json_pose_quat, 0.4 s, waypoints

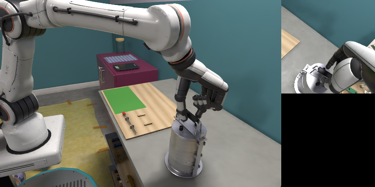R 638 -325 211, -2 -1 -100, 100 8 -3, 17, tips 22 40 176, 22 94 178, 9 62 105, -14 58 93, -30 56 85. Base. Camera 348 -704 508, 27 85 -45, 95 -30 0
{"arm": {"position": [0.638, -0.325, 0.211], "rotation": [0.004, -0.677, -0.736, 0.014], "gripper": 0.017, "thumb": [0.022, 0.040, 0.176], "index": [0.022, 0.094, 0.178], "middle": [0.009, 0.062, 0.105], "ring": [-0.014, 0.058, 0.093], "little": [-0.030, 0.056, 0.085]}, "base": [0.000, 0.000, 0.000]}

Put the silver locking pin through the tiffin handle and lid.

{"arm": {"position": [0.626, -0.295, 0.245], "gripper": 0.026, "thumb": [0.021, 0.034, 0.176], "index": [0.021, 0.100, 0.178], "middle": [0.009, 0.062, 0.106]}}
